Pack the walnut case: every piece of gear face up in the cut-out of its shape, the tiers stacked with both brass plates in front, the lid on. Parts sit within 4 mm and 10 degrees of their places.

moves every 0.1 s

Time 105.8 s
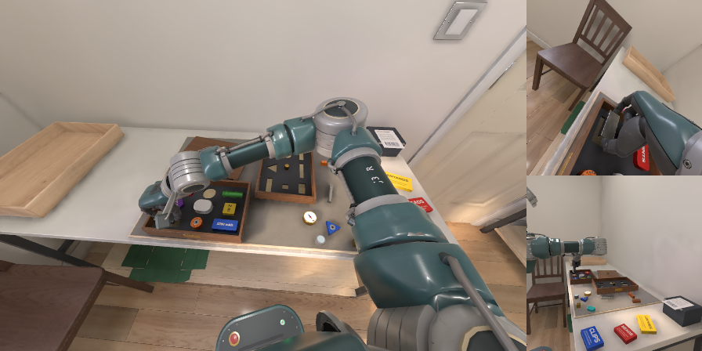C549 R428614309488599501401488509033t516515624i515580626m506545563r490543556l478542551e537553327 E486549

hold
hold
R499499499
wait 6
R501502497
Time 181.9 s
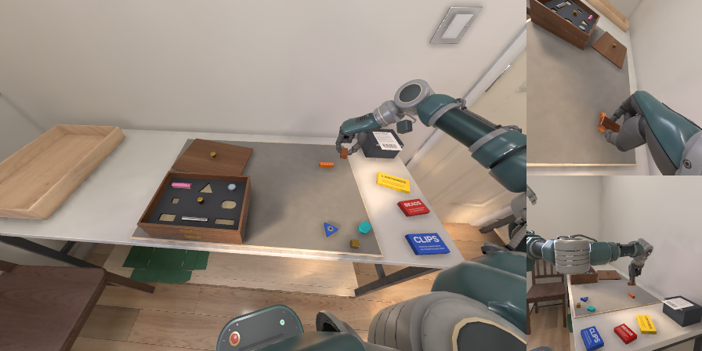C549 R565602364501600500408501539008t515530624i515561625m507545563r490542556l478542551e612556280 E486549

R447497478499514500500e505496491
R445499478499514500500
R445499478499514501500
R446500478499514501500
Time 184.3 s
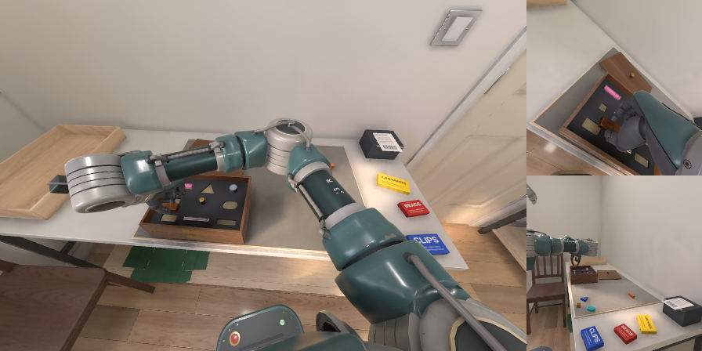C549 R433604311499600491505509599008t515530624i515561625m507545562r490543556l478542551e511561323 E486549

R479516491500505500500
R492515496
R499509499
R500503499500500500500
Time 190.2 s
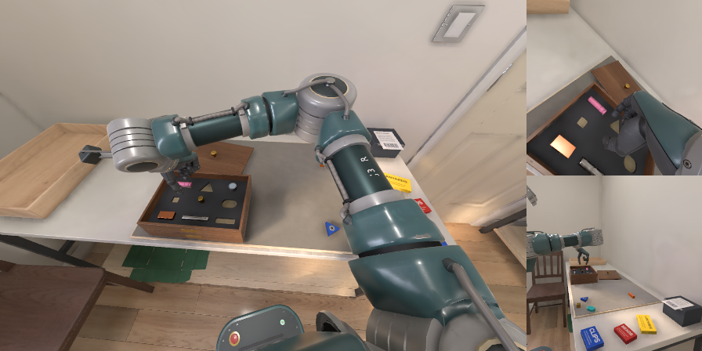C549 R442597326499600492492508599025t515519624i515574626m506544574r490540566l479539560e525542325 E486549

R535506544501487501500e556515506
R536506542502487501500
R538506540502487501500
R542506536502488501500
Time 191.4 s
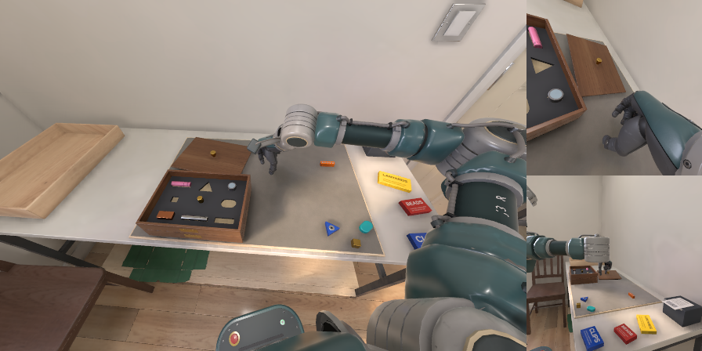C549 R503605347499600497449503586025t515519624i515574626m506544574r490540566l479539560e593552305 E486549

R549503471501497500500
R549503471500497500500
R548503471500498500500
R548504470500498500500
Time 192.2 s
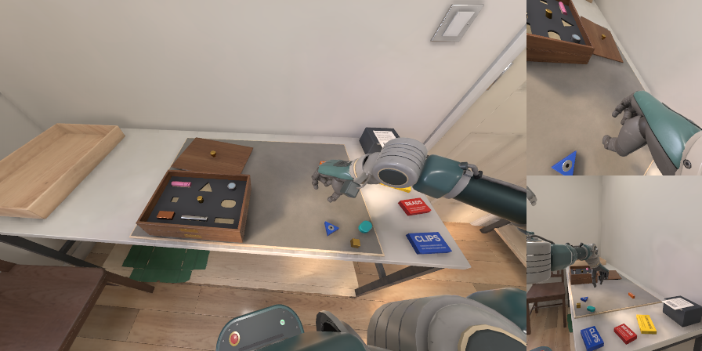C549 R542607325499600498443501582025t515519624i515574626m506544574r490540566l479539560e621556254 E486549

R549503470500497500500e502505426
R549503471501497500500
R547503473501497500500
R544504474
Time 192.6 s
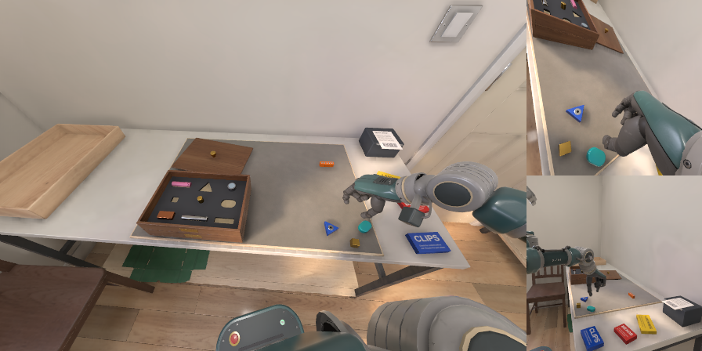C549 R565609312499600500440500580025t515519624i515574626m506544574r490540566l479539560e620557225 E486549

R535502479500498499500e488506460
R524502485e491505474
R512501493
R504501497
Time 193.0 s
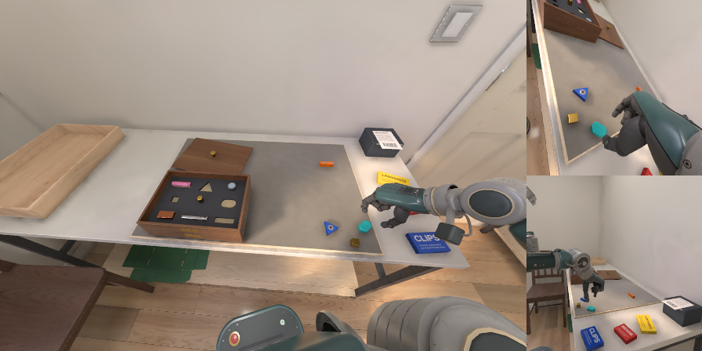C549 R574610307499600500439500579025t515519624i515574626m506544574r490540566l479539560e616559212 E486549

hold
hold
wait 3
R498500501
hold
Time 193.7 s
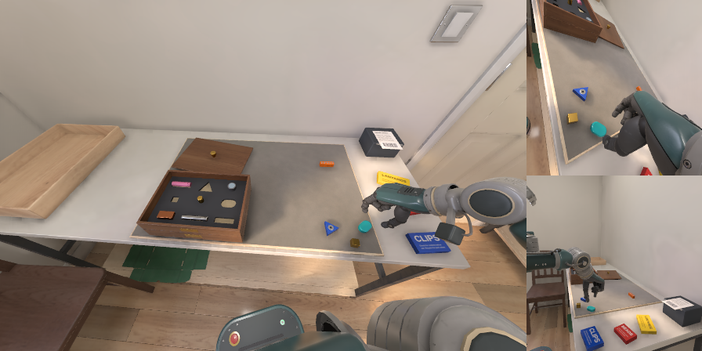C549 R574610307500600500439500579025t515519624i515574626m506544574r490540566l479539560e616559212 E486549

hold
R499499501
hold
hold
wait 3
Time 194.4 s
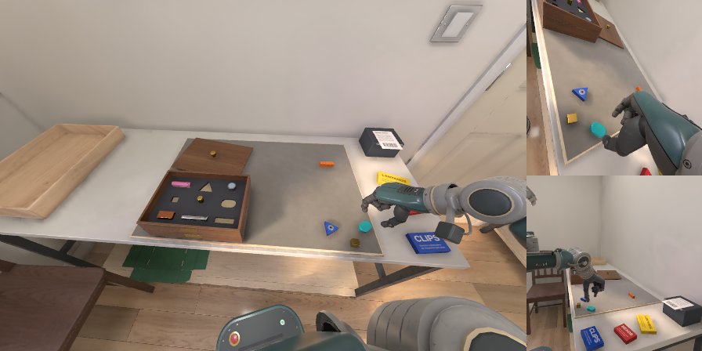C549 R574610307500600500439500579025t515519624i515574626m506544574r490540566l479539560e616559212 E486549

R499507499
R498514499
R498523499
R498528499500501499500t500502500i500498500e501501501
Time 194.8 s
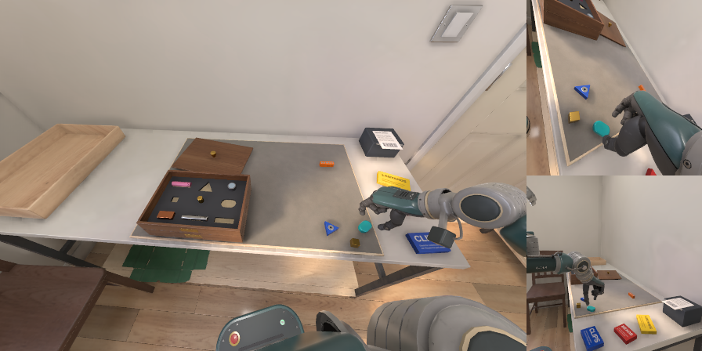C549 R574615307500600500439500579025t515519624i515574626m506544574r490540566l479539560e616558212 E486549

R498526499t500505500i500495499l500500499e501503502
R498518500t500502500i500498500
R499509500t500504499i500495499
R499503500t500499500i500501500
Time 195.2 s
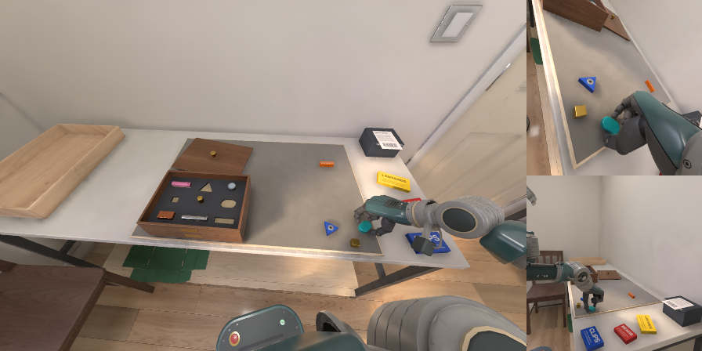C549 R573623307500600500439500580020t515523624i515571625m506544574r490540566l479539559e616559214 E486549

Rl500500501
Rt500500501i500499501
Rt500507500i500493500
Rt500501500i500499500
Rt500508498i500493498m500500499r500501499l500501499
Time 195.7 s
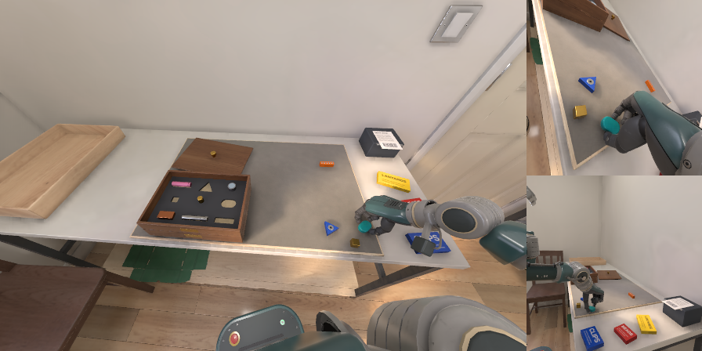C549 R573623307500600500439500580015t515525624i516568626m506544574r490540566l479539560e616559214 E486549

Rt501513497i501488497m500500497r500500497l501500497
Rt501518496i502483496
Rt501516496m500500497r500500497l501500497
Ri502484495m500500497r500500497l501500497
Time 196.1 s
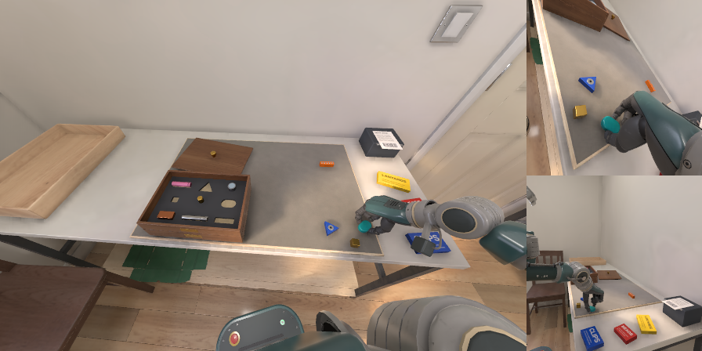C549 R573623307500600500440500580011t515528624i515566625m506544571r490540563l479539557e616559214 E486549

Rm500500497r500500497
Rm500500497r500500497l500500498
Rm500500497r500500497l500500498
R499499500
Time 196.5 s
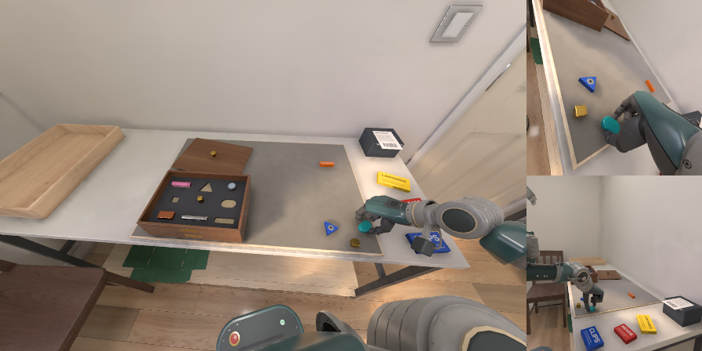C549 R573623307500600500439500580012t515528624i515565625m506544567r491540559l479539554e616559214 E486549

R499494500m500500497r499501498l500501498
R499487500
R499475500
R497464501m500501498r500501499l500501499
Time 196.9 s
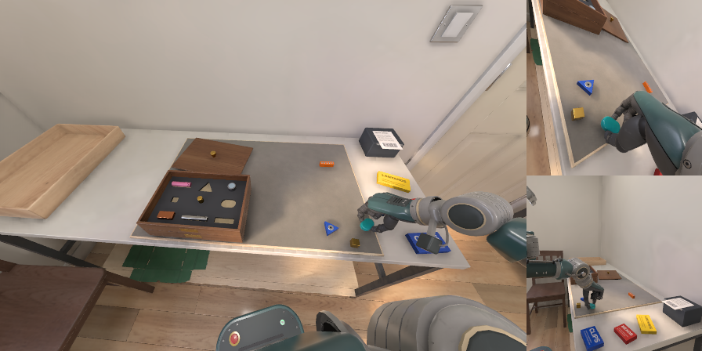C549 R573618307500600500439500580012t515528624i515565625m506544564r490540557l479540552e616558212 E486549

R492456507500501500500e502502507
R484457515500502500500
R473470527500505500500r500502499l500501499
R465486535500507500500
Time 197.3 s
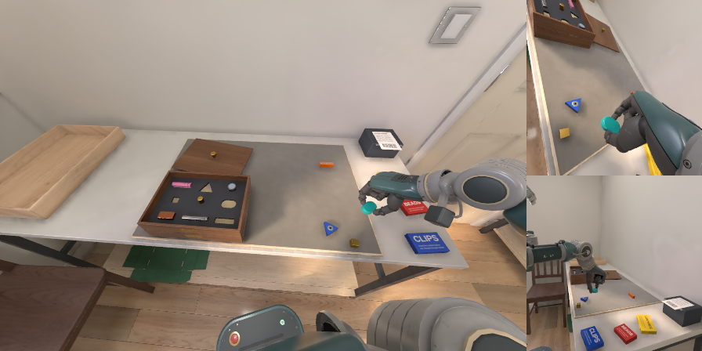C549 R569603311501600500441500581012t515528624i515565625m506545563r490541557l478541551e619558221 E486549

R460496539500507500500e510496564
R459499539500507500500e505499568
R459500539500508500500
R460499539501508500500
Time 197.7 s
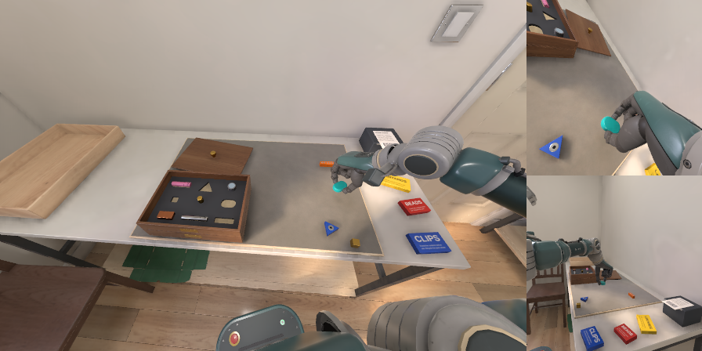C549 R553601327501600499450501587012t515528624i515565625m506545563r490543556l478542551e621555250 E486549

R459499538501508500500
R459499536501508500500
R456500532500509500500
R453499527500509500500
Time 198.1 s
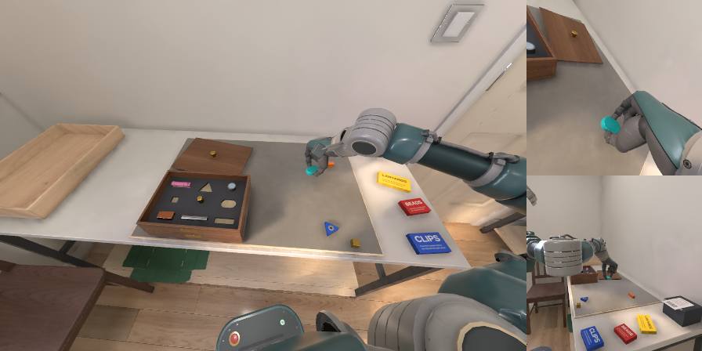C549 R536601343500600500461501592012t515528624i515565625m506545563r490543556l478542551e614555278 E486549

R449499519501510499500
R447499509501511499500
R446499497501511500500
R447499487501511500500
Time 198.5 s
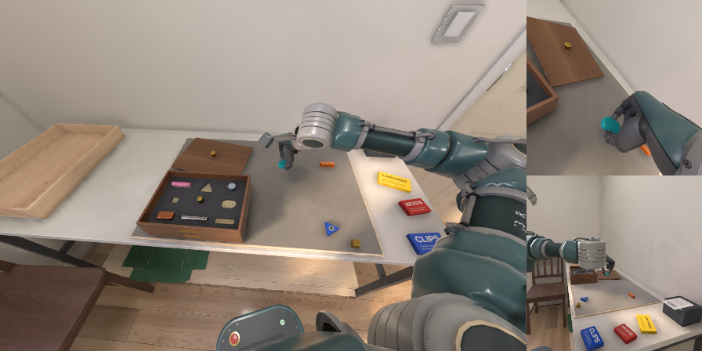C549 R512601349501600500477501597012t515528624i515565625m506545563r490543556l478542551e598556301 E486549

R450499477501511500500
R452499470500510500500
R455500465500510500500
R457500463500510500500
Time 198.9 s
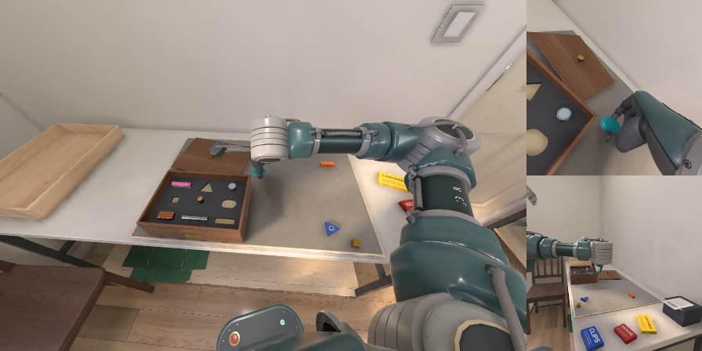C549 R493601338501600500492500600012t515528624i515565625m506545563r490543556l478542551e578557316 E486549

R457500463500509500500
R458500464500509500500
R464506469500508500500
R472513476500506500500
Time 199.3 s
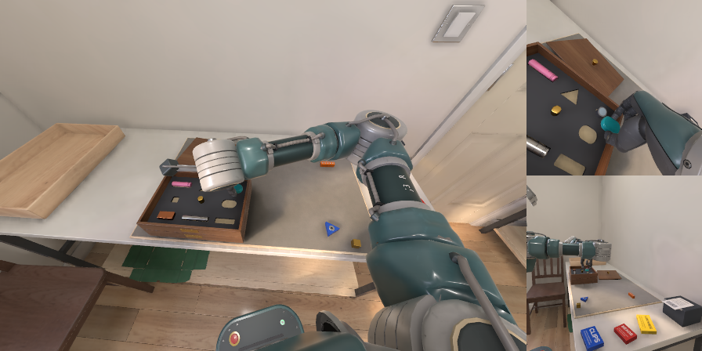C549 R476602324500600500505500600012t515528624i515565625m506545563r490543556l478542551e553559325 E486549

R484517486
R494515494500501500500
R499508498
hold
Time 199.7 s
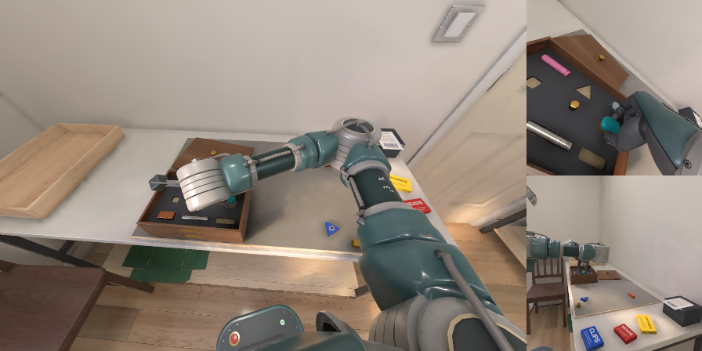C549 R472607320500600500508500600012t515528624i515565625m506545563r490543556l478542551e547563326 E486549

R499500499
hold
hold
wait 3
Rt500516495
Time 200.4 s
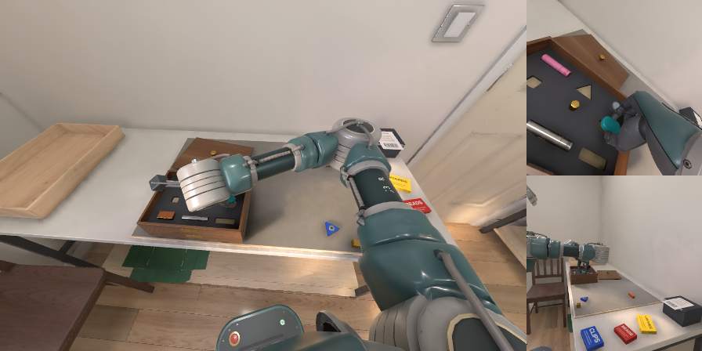C549 R472608320500600500507500600012t515528624i515565625m506545563r490543556l478542551e547563326 E486549

hold
R500500498
hold
R500500498
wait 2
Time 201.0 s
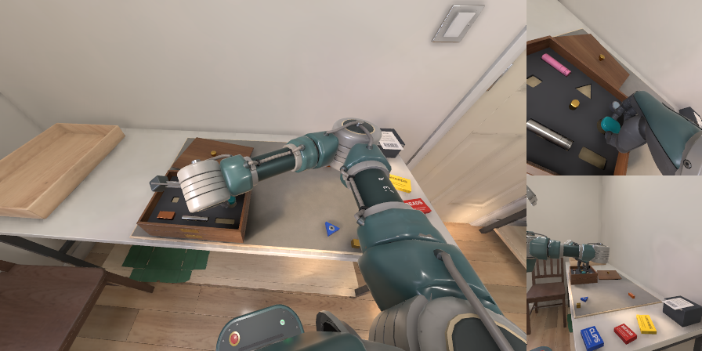C549 R472608320500600500507500600012t514528624i515566625m506545563r490543556l478542551e547563326 E486549

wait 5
R499500499500502500500e498497500
R499501498500504500500e497494501
R498502498500504500500e496494501
R498502498500503500500e497493501
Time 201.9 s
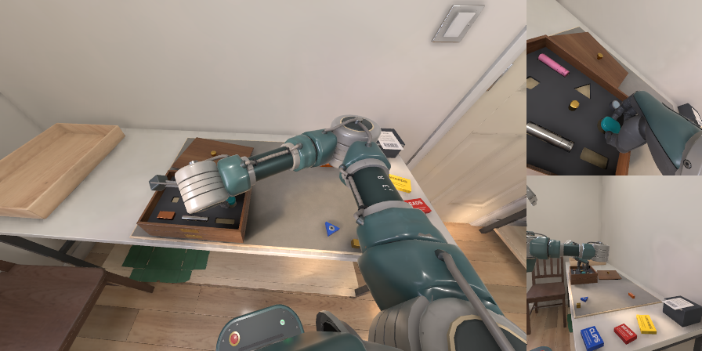C549 R472608320500600500512500599012t514528624i515566625m506545563r490543556l478542551e546562326 E486549

R499503499500502500500e500492501
R500504499e499491500
R500505499e500494500
R499505499t502512497i502488497e500496500
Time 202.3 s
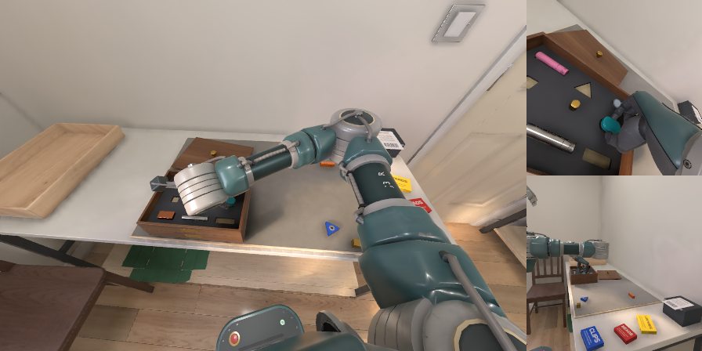C549 R472610320500600500513500599012t514528624i515566625m506545563r490543556l478542551e545558327 E486549

Rt501504499i501496499e500495500
Rt500499500i500501500
Ri500501500
Rt500498500i500502500
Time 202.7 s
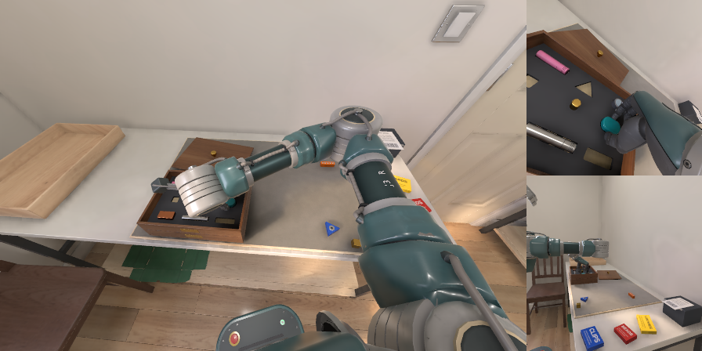C549 R472611320500600500513500599014t514526624i515567625m506545563r490543556l478542551e545557327 E486549

Rt500498500i500502500
Rt500496500i500504500
Ri500504500
Ri500502500
